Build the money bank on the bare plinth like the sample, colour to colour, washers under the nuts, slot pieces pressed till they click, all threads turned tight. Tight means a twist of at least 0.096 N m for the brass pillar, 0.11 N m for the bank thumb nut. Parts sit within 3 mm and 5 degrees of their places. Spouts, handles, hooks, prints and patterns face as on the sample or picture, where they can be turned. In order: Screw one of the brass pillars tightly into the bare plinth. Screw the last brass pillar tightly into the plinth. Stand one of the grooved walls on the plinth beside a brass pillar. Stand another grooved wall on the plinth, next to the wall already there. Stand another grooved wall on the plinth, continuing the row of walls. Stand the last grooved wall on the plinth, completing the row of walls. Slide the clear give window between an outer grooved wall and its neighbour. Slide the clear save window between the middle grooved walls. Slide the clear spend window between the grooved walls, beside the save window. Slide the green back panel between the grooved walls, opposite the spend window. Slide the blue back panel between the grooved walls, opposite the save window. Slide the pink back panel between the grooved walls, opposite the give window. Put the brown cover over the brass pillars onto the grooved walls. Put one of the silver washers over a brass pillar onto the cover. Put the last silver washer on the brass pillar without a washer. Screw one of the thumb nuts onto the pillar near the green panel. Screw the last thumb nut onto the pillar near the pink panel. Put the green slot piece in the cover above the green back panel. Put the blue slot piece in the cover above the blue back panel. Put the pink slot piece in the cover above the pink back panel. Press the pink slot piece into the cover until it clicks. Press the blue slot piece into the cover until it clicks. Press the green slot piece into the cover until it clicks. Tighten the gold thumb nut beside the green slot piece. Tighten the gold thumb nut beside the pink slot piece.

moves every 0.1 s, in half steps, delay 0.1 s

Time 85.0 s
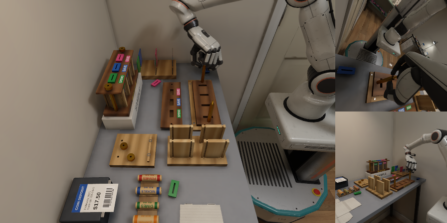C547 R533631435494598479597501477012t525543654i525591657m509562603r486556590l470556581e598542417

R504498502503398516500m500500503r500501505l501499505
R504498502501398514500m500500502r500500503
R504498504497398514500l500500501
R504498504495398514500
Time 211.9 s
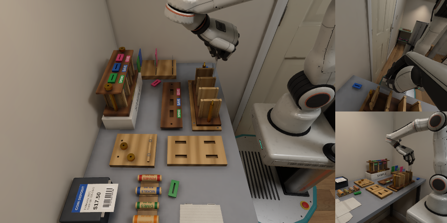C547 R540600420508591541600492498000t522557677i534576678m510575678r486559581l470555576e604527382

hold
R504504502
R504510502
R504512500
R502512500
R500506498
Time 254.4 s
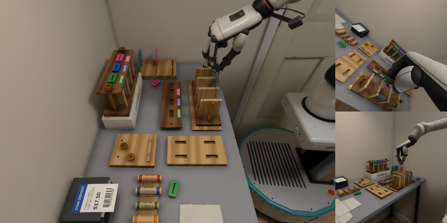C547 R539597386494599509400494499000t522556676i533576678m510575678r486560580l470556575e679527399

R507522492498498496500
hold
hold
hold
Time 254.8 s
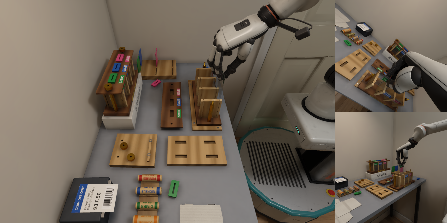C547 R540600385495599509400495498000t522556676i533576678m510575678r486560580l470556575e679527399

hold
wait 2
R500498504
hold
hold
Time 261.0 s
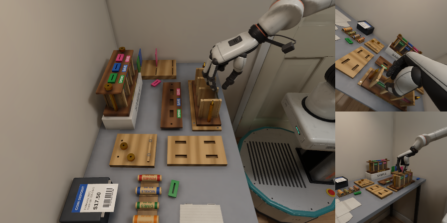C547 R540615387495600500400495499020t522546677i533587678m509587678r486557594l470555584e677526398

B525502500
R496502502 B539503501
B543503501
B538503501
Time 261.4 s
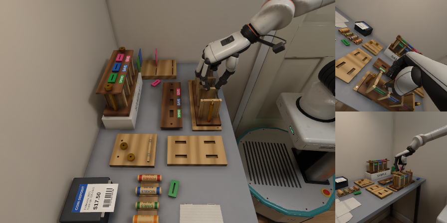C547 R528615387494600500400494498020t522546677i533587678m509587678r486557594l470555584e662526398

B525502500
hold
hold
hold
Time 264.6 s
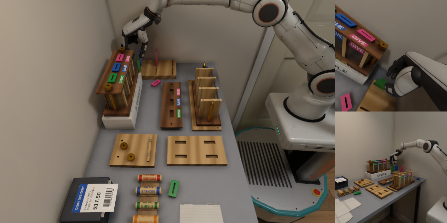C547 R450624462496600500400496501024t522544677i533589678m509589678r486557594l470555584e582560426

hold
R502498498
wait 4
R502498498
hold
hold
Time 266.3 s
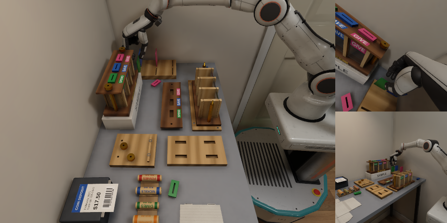C547 R451627462496600500400496501014t522549677i534584678m509585678r486557594l470555584e582559426

R502524500t500505500i500494500m500495500
R502516500t500505500i500494500m500495500
Rt500505500i500494500m500495500
Rt499505500m500495500
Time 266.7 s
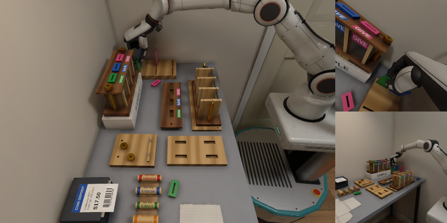C547 R451632462496600500400496501001t522554677i534577679m509578678r486557594l470555584e582560426

Rt500505498i499497498m500498498r500500499
Rt501515494i498493496m500495496r500500496l500501497
R502490498t502523490i497489495m499491494l501500496
R502478498t503524490i497487495m499489495r500500496l501501496
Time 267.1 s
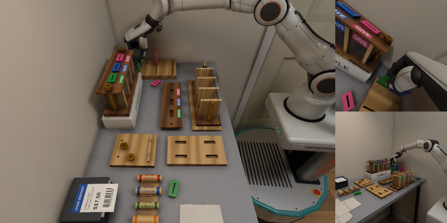C547 R451632462496600500400496501000t522556676i534576678m509577677r486557592l470556582e582559426

R502464500r500500496l501501496
R502458500t503523491r500500496
R502460500r499501496l500501497
R502470498r499501496l500501497
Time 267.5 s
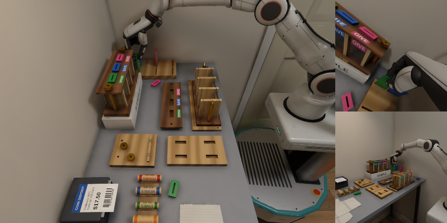C547 R451625462495600500400495501000t522557676i534576678m509577677r486557587l470557578e583559426

hold
R502494500r500501496l500501497
R502498500
hold
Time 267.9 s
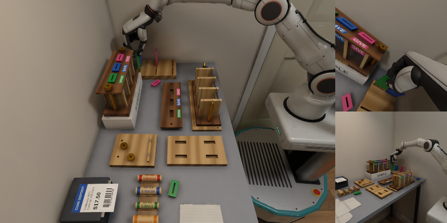C547 R451622462496600500400496501000t522557676i534576678m509577677r486558582l469559574e583559426

Rr500502498l501498501
hold
Rl501498502
Rl502498502
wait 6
R504476494
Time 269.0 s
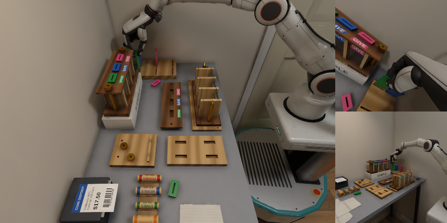C547 R451622462496600500400496501000t522557676i534576678m509577677r486560580l470555576e583559426

R513452487
R530436470502500502500
R549438449
R562448434504500500500
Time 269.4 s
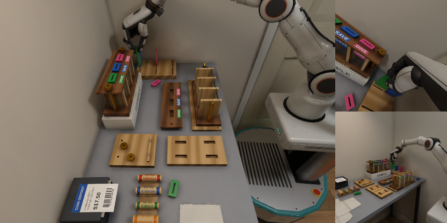C547 R455612457494600501400494501000t522557676i534576678m509577677r486560580l470555576e590550421

R569464426
R573478423502500498500
R573486425
R573488421502500498500
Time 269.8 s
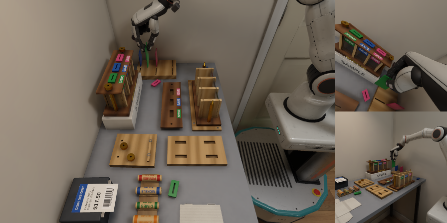C547 R472605440494600503400493502000t522557676i534576678m509577677r486560580l470555576e608535411

R573488423
R573488423
R573490423502500498500
R573488423
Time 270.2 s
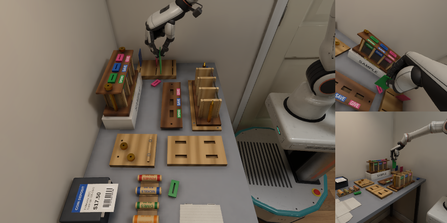C547 R486603425493600505400493502000t522557676i534576678m509577677r486560580l470555576e627528402

R573488423
R573488425500500496500
R573488423502500496500
R573488423
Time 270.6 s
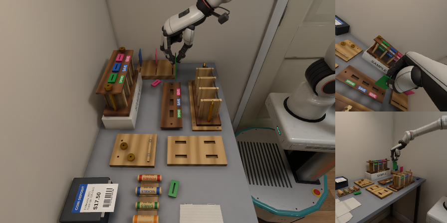C547 R503600408493600507400493502000t522557676i534576678m509577677r486560580l470555576e646526398

R571488424500500498500
R571490424500500498500
R567494428
R552504445500500496500
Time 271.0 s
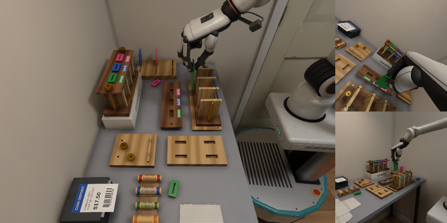C547 R521598390492599508400492502000t522557676i534576678m509577677r486560580l470555576e662527399

R532512464
R515510481
hold
hold
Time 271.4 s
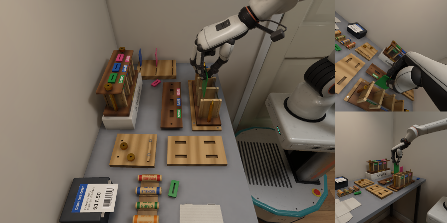C547 R525600385494599509400493502000t522557676i534576678m509576677r486560580l470555576e665528401

hold
hold
hold
hold
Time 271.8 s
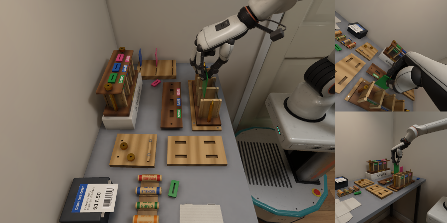C547 R525600385494599508400494502000t522557676i534576678m509576677r486560580l470555576e664528401

R500500502
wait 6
R500504504
R500508506
R500512504
R502512502
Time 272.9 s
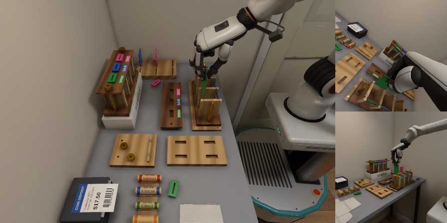C547 R525601386494599508400494502000t522557676i534576678m509576677r486560580l470555576e664528401

R502508500
R500502498
R500502498
R500504500
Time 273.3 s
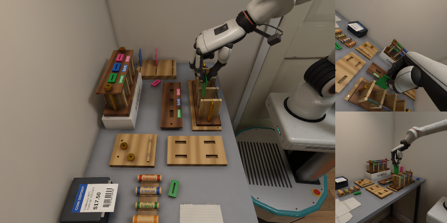C547 R525603385494599508400494502000t522557676i534576678m509576677r486560580l470555576e664528401

R502506502
R502506504
hold
hold
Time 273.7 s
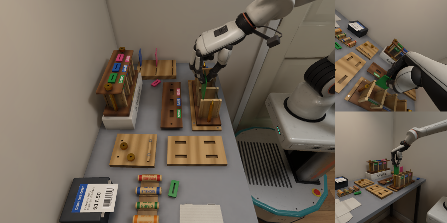C547 R525604386494599508400494502000t522557676i534576678m509577677r486560580l470555576e664528400

hold
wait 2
R502502506494500500500
R501508512488500501500
R501516514488500501500
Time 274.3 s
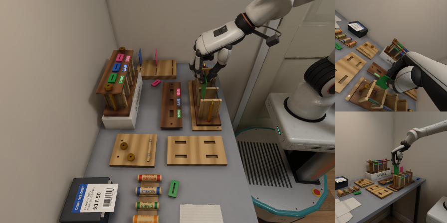C547 R525606387494600503400494503000t522557676i534576678m509576677r486560580l470555576e664528400

R501524510492502501500
R502540504
R502554502
R500560500
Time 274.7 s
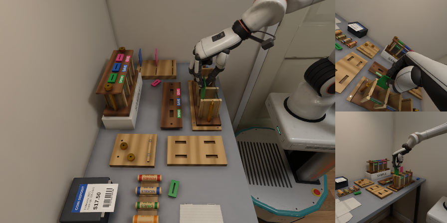C547 R525614387494600501400494503000t521557676i534576678m509577677r486560580l470555576e663528399

R500558500
R502550502
R502538502
R502528500
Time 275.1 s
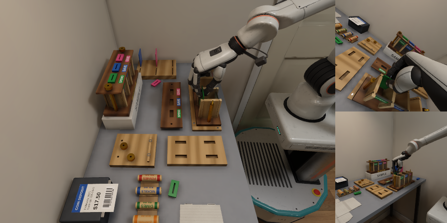C547 R525626387494600501400494504000t521557676i534576678m509577677r486560580l470555576e660527399

R500518500
R500506502
R502500502
hold
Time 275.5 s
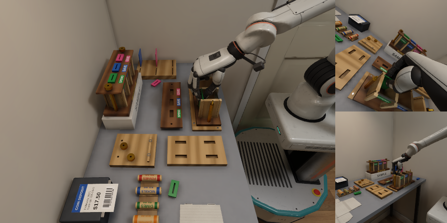C547 R525627387494600501400493504000t522557676i534576678m509577677r486560580l470555576e659527399

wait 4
Rt501512496i499494498m500495498l500499501
R500498500t500499500i500499500m500499500l500500501
Ri500501500m500501500l500501500
Rt500499500i500502500m500502500l501501500
Rt500499500i500502500m500502500l501500500
R502494502t500498500i500503500m500503500
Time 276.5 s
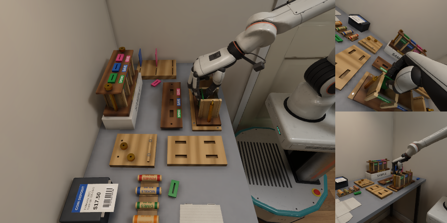C547 R525627387494600501400494504003t521554676i534578678m509579678r486560580l470556576e659527399

R502474502t500491500i500509500m500508500r500499502l501500502
R498452504t500491500i500510500m500509500r500497509
R485440521504500498500t500493500m500507500l500501505
R467444542508498499500r500499504l500500505
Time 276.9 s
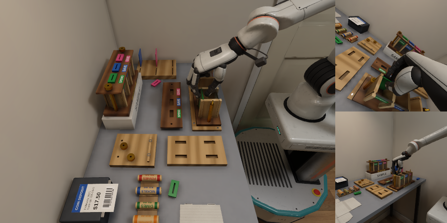C547 R525620388493600501400493504020t521546676i534587678m509587678r486558586l470555578e660527399

R450464563512498499500r500500503l500500505
R439488578514500497500r500500503
R432500584514500499500l501500502
R432502586514500501500r499500503
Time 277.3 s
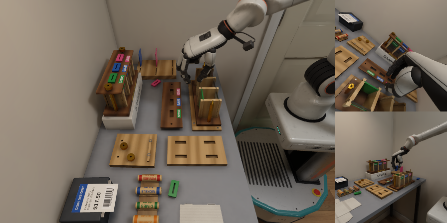C547 R512614403495599510400495502023t521544676i534589678m509589678r486557591l469555583e648526398

R434502586514500501500
R432502588516500501500r500500502l500500501
R432504586516500501500
R434504586516500501500
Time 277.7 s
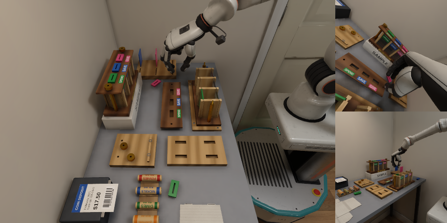C547 R497615422496598519400496501023t521544676i534589678m509589678r486557593l470555585e631527400

R434502586516500503500
R434502586516500503500
R432502586516500503500
R434504586516500501500
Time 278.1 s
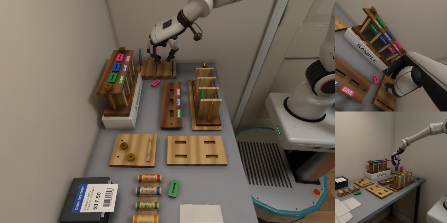C547 R482616441497595529400496500023t521544676i534589678m509589678r486557593l470555585e614532406

R434502584516500501500
R434502584516500503500
R432502586516498503500
R434504586516498503500
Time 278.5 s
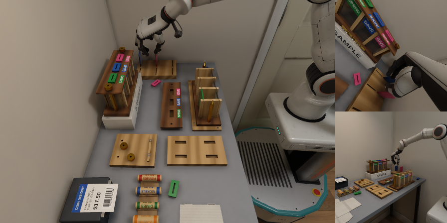C547 R467616460497592539400497500023t521544676i534589678m509589678r486557593l470555585e599541412

R435514582516500503500
R441524574514500503500
R459534551512498503500
R478536527
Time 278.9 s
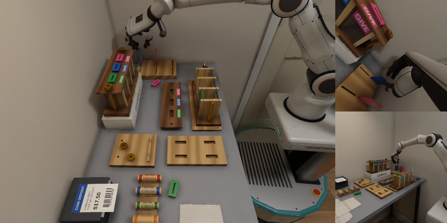C547 R453621477497588547400498499023t521544676i534589678m509589678r486557594l470555585e585553419

R491522509506500504500
R500506502504500502500
hold
hold
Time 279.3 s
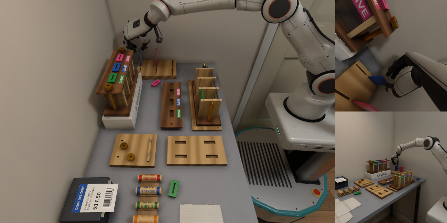C547 R451625480496587550400497499023t521544676i534589678m509589678r486557594l470555585e585554420

R500500498
hold
hold
hold
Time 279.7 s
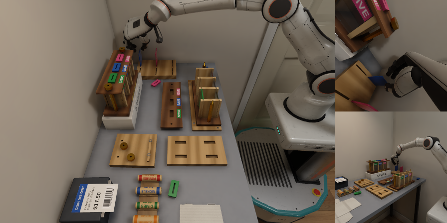C547 R451625479496587550400496498023t521544676i534589678m509589678r486557594l470555585e584554419

hold
hold
R504498500
hold
hold
hold
R502498498
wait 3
R502506500t500504500i500494500m500495500
R502516500
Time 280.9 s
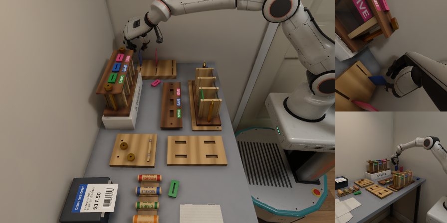C547 R451625479496587550400496498023t521544676i534589678m509589678r486557594l470555585e585554419

R502526500t500504500i500494500m500495500
R502530498t500504500i500494500m500495500
R502524498i500494500m500495500
R502516498t500504500i500494499m500495500
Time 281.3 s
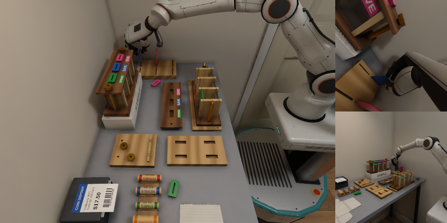C547 R451631479496587550400497498009t522550676i534580679m509582678r486557594l470555585e584555420

Rt500504500i500494499m500495500
Rt500504500m500495500
Rt500501500i499500500m500499500
R502498500t501509497i498496498m500497498r500500498l501500498
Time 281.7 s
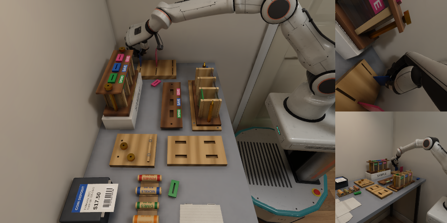C547 R451632479496587550400496498001t522552677i535575678m509576678r486557594l470555585e584555420

Rt502518493i497492496m499493495r500500496l501500496
R502496500t502523491i497488495m499490494r500500496
R502488500m499491495r500500496l501501496
R502478500m499490496r500500496l501501496
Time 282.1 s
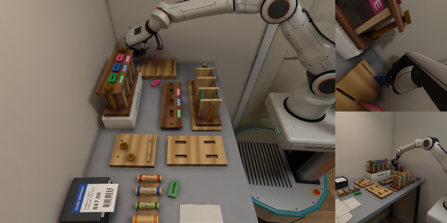C547 R451632479496587550400496498000t521555676i533575677m509575677r486557589l470555581e584555420

R502466500r500500496
R502458500r499501496l500501497
R502462498r499501496l500501497
R502472498
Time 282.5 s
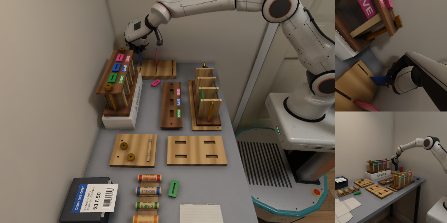C547 R451625479496586550400496498000t521555676i533575677m509575677r486558584l470557577e585554419

R502486500r500501497l500501497
hold
R502498500
Rr500502499l500501499
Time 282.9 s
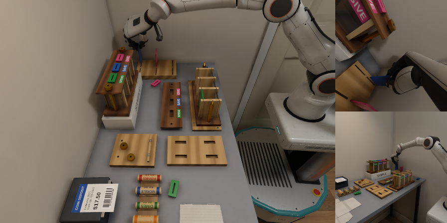C547 R451623479496587550400496498000t521555676i533575677m509575677r486559580l469559573e585554419

Rl501498502
Rl501498502
hold
Rl502498502
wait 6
R513484487
R526472472
